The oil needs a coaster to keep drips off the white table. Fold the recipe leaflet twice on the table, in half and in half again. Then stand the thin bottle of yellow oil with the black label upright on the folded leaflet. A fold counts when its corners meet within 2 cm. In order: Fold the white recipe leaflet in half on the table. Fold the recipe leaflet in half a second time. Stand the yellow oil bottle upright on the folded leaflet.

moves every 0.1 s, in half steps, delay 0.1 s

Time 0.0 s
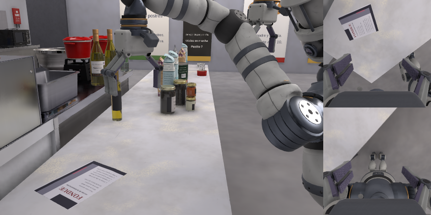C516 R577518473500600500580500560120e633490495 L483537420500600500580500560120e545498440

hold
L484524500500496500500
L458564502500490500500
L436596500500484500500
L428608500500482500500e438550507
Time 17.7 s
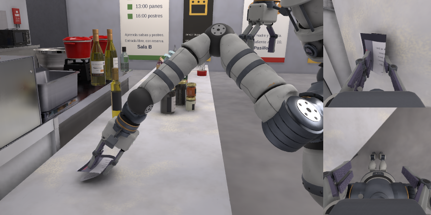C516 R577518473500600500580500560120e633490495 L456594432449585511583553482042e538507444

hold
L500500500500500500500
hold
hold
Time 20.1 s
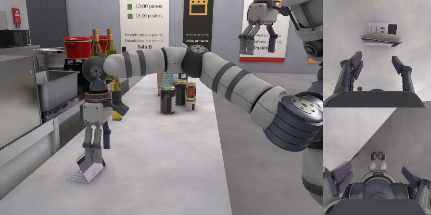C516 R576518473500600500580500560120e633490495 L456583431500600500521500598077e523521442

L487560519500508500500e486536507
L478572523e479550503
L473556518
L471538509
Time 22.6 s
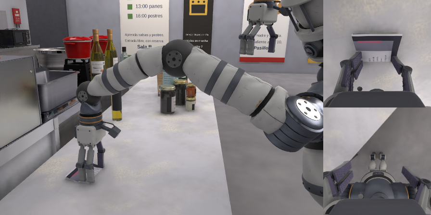C516 R577518473500600500580500560120e633490495 L450600436500600500525500597078e509516417

R532508531 L500424508501502502500e513466481
R540510537 L504408524502502507500
R540510537 L506420549505502514500
R538512536 L507444578506504524500
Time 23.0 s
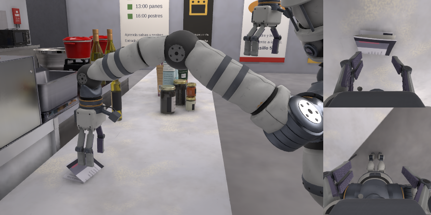C516 R583520479500600500580500560120e639491500 L450586439497600501526500597077e511511413

R538510536 L509462603511506532500
R540510537 L513472614512506536500
R540510537e538516530 L512474616514506536500
R538510536e536518530 L512476616514506536500
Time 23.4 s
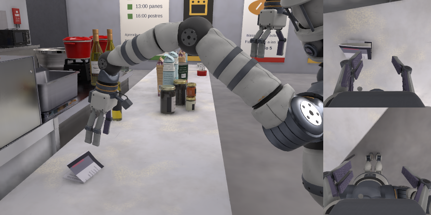C516 R590522486500600500580500560120e647492505 L451579457477597508529499596077e519503419

R532508531 L511474614514506536500
R520506517 L513474614514504536500
L512474616513506538500
L512476616512506536500
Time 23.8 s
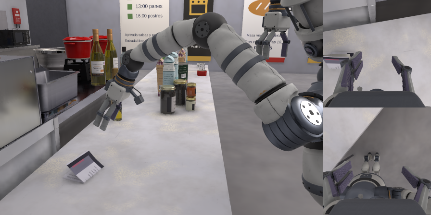C516 R595523490500600500580500560120e653495510 L454574479455588516532499595077e529501431

R498500500 L511476614512506536500
L510474616514506536500
L509478595513506532500
L506488557
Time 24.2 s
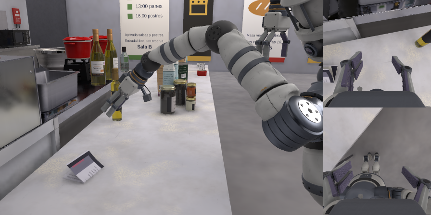C516 R595523490500600500580500560120e653495509 L456569500437574524536500593077e540505444

hold
L498498501501500502500
hold
L500500500
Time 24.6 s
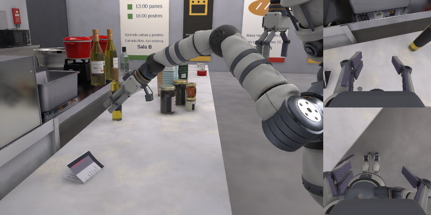C516 R595523490500600500580500560120e653495509 L456568505433570526537500593077e544508448

hold
L499504514501506502500
L497512553506518508500
L496522606516536517500
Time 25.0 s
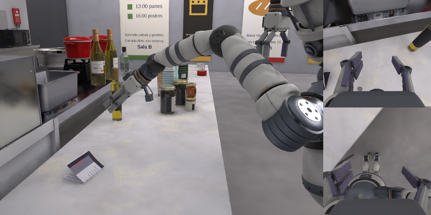C516 R595523490500600500580500560120e653495509 L456568506433569528539500592077e544508448

L497526652527550525500
L502520672538558536500
L506508664546556547500
L508494634550548554500e459612515
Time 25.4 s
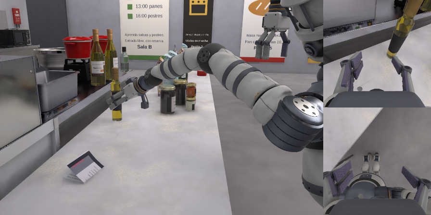C516 R595523490500600500580500560120e653495509 L456572530436554554562495578077e537520452

L504484592548534553500e463608507
L494478548544518546500e469592499
L495480519532508535500e480566497
L497488505520502519500
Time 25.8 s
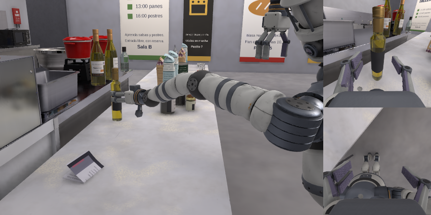C516 R595523490500600500580500560120e653495509 L456570550441510580580498560077e530540454

hold
hold
hold
R500502500 L500498500
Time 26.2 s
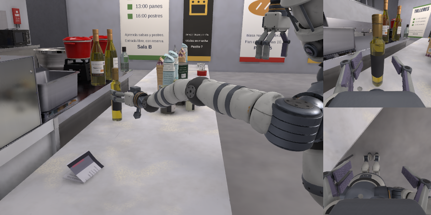C516 R595523490500600500580500560120e653495509 L456569550441502580580500559077e529544454

R500506502e508496492
R500512502e512494484 L500496500
R500518502e512500484 Le499492504
R500522500498500500500e503516495 Le499490504
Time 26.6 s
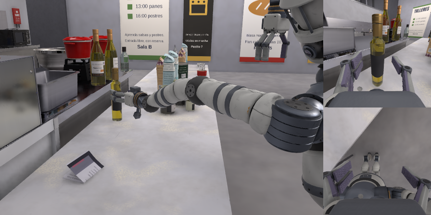C516 R595525491500600500580500560120e654495508 L456569550441502581581500559077e529544454

R500528502e496532507 Le499490504
R500532502e490544516 Le501492504
R500536500e487550519 Le501494502
R500538498e485554519 L500494500e502498500
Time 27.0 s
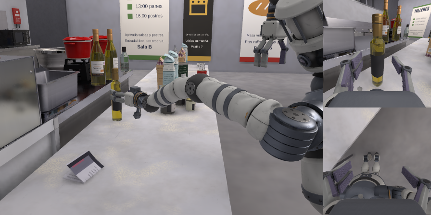C516 R595530491501600499580500560120e653500509 L456569550441502581581500559077e529542455

R500542500e485558519 Le502504500
R500544500e485560519 Le504506499
R500548500e485560517 Le504510499
R500548498e485560517 L500498500e503512497
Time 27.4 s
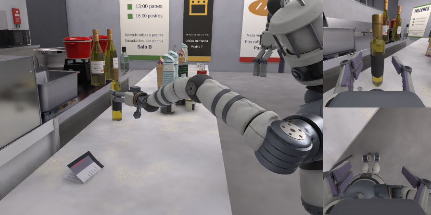C516 R595539491500600499580500560120e651510513 L456568551441502581581500559077e529543455

R500550498e488558516 Le503514497
R500548498e488556516 Le503516497
R500548500e490554514 Le503516497
R500546500500500500500e490554514 Le501518494
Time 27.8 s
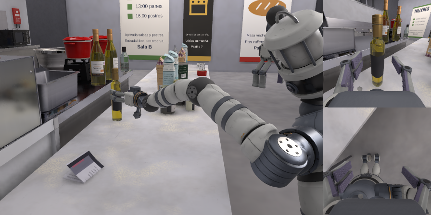C516 R595548490500600499580500560120e649521516 L456568550441502581581500559077e530545454

R500546500e491552512 L500500500e501518494
R500544500e491550512 Le501518494
R497544503498500500500e491546512 Le503518497
R496540507497500497500e491540510 L500500500e501516496
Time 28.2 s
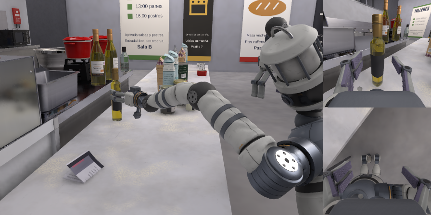C516 R595557491500600500580500560120e647531518 L456569550441502581581500559077e530548453

R494536507e494534509 Le500514498
R497530505e494528507 Le500514498
R495524503498500500500e494522507
R497518503e497516505 L500504502
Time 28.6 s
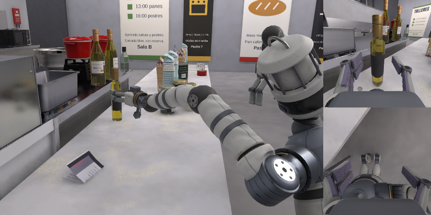C516 R594563492501600498580500560120e645538520 L456569550441502580581500559077e531551453

L500502502
hold
hold
L491510512503500503500
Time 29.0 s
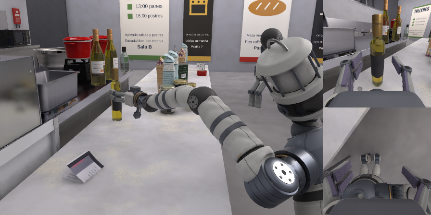C516 R594565492501600497580500560120e645540520 L456569551441502581581500559077e531552453

L482516524507502506500
L475522533508502508500
L476518531508500508500
L481514526
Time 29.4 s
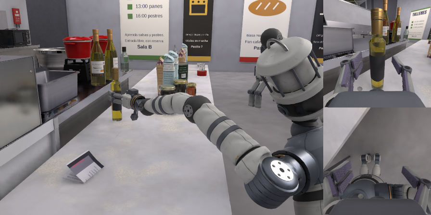C516 R594565492501600497580500560120e645540520 L453571555441497581581500559077e528559455

L484508521503500503500
L488504516
L489504512502500500500
hold
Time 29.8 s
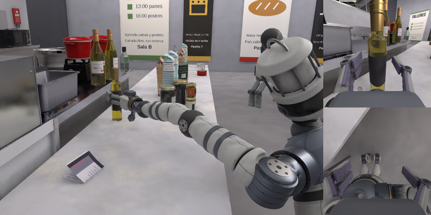C516 R594565492501600497580500560120e645540520 L450573559441494581581501559077e524572458

hold
hold
hold
hold
L500502500500500500460
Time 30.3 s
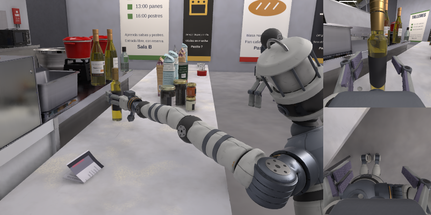C516 R594565492501600497580500560120e645540520 L449573559441494581581500559077e523577459

L500502502500500500460
L500500502500500500460
hold
L500498500500500500460
L500500500500500500460
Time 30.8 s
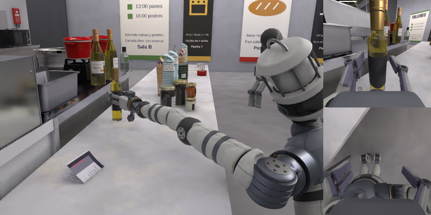C516 R594565492501600497580500560120e645540520 L449573560441494581581500559055e523579459

L500500500500500500490
L498500500502500500490
L500500500502500500490
hold
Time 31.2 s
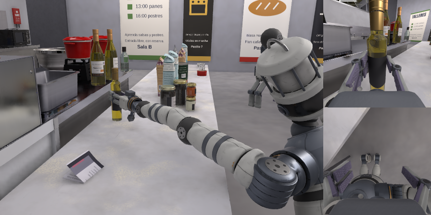C516 R594565492501600497580500560120e645540520 L449573560441494581581500559045e523578459

hold
hold
hold
hold
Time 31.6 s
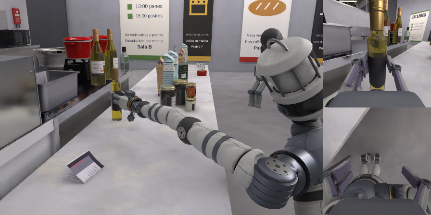C516 R594565492501600497580500560120e645540520 L449573560441494581581500559045e523578459

L503490497
L507480489
L518468476
L528458464
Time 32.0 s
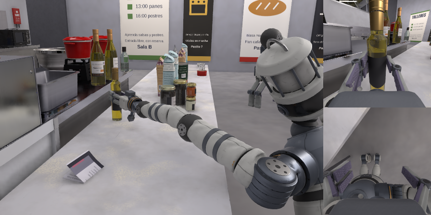C516 R593565492502600497580500560120e645540520 L449572559441494581581500559045e524574459

L531456458
L527460459
L519472474
hold
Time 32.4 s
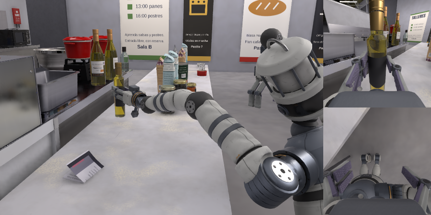C516 R593565492502600497580500560120e645540520 L455565552441494581581500559045e530554454

hold
hold
hold
hold
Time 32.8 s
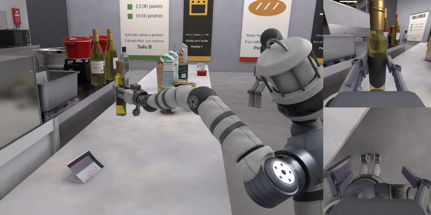C516 R593565492502600497580500560120e645540520 L456564551441494581581500559045e531552453

hold
L500496498
hold
hold
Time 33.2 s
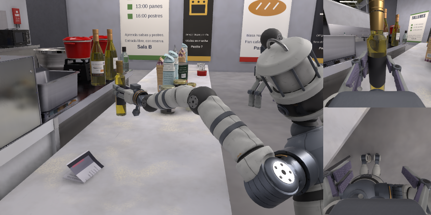C516 R593565492502600497580500560120e645540520 L456564551441494581581500559045e531552453

hold
hold
R500498500
R502492499e500492498 Le501498502
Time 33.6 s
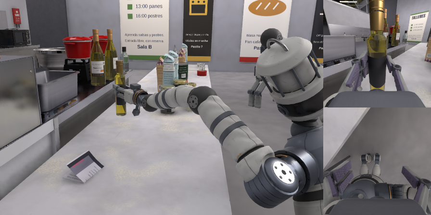C516 R593565492502600497580500560120e645540520 L456563550441494581581500559045e531551453

R502486499e501486496 L500500500e501496502
R500480498e503478495 Le499492504
R500476500e504472493 Le499490504
R500470500e506466491 Le499488504
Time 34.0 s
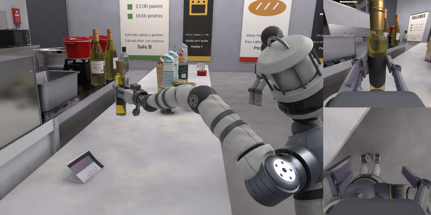C516 R594563492502600497580500560120e645538520 L456564550441494581581500559045e531551453

R502466499e506462491 Le497486503
R500462498e509456490 L502500500e497484503
R500458500e509452488 Le497484505
R500456500e509450488 L500502500e497484505
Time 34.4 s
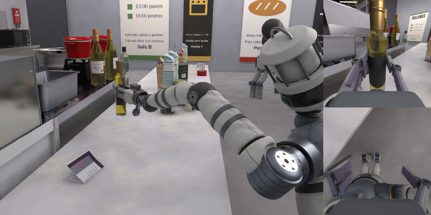C516 R594556492502600497580500560120e647531518 L456563550441493581581500559045e530548454

R502452500e509448488 Le497484505
R500450498e510444486 Le497484505
R500450498e510444484 Le497484503
R500450500502500500500e511442482 Le497486503
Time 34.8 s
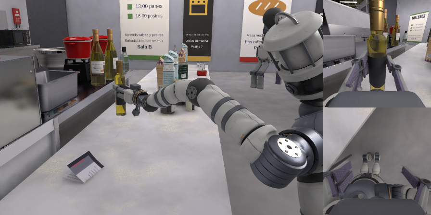C516 R594547492502600497580500560120e648521516 L456564550441494581581500559045e530545455

R500448500e511440482 Le497486503
R502450499e513438483 Le498488501
R500452498e515438481 Le496490501
R500456498e515440481 Le496494499
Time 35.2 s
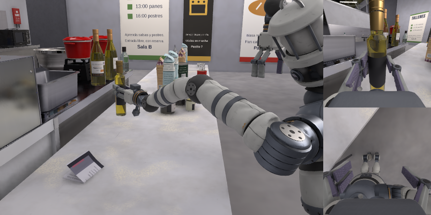C516 R594537492502600498580500560120e650510512 L456564551441493581581500559045e529543455

R500460500e514444479 Le499498498
R502462500e514448479 Le499500498
R500468500e513454481 L502498499e499504496
R500472500e511458482 Le501504496
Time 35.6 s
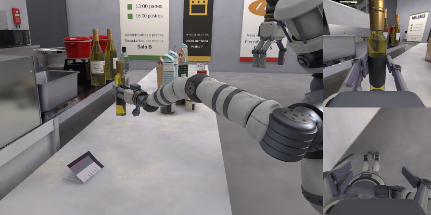C516 R594530492502600498580500560120e653499508 L456564551441494581581500559045e529542455

R500480500500500500500e508466484 L500494500e501504496
R500486500e507474487 L500496500e501506496
R500490500e504482491 Le499504496
R500494500500500500500e503490495
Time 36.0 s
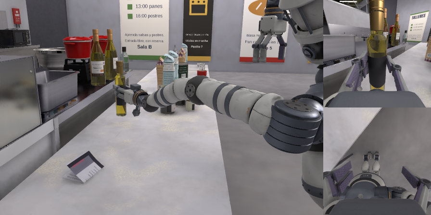C516 R594526492502600497580500560120e654492505 L456564551441494581581500559045e529544454

hold
hold
hold
hold
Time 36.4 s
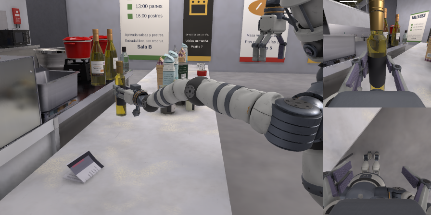C516 R593525492502600497580500560120e655491505 L456564551441494581581500559045e529544454

L500494494
L499492463500492502500
L498488425500482502500
L497482396500476500500
